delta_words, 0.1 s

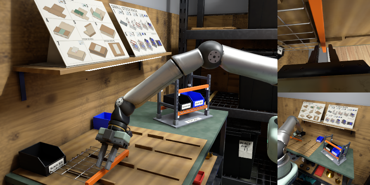R -122 422 749, -31 75 -58, 89 1 -46, 26. Base. Camera 1319, 0 22 97, 100 0 0

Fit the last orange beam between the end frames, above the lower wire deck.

R down 12 tipaway 0
